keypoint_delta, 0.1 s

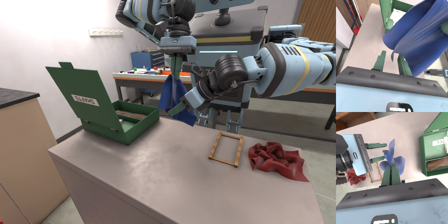R 19 121 529, -12 97 -22, -87 0 49, 2. L 14 222 470, -67 64 38, 49 0 87, 34. Base. Camera 420, -2 44 90, 100 5 0

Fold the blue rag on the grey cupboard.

R500500500496500502504500498 L500500501496501491504499505 B500500500
